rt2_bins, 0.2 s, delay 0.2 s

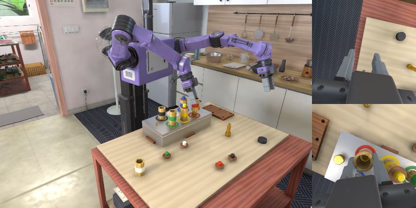R 456 -72 178, 34 16 -93, 41 -91 0, 36. L 729 226 229, 37 -6 -93, -15 -99 0, 39. Base. Camera 1010 -970 634, -62 67 -42, 74 68 -1

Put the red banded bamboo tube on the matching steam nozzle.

0 127 128 124 128 128 128 184 128 128 128 128 128 128 149 128 128 128
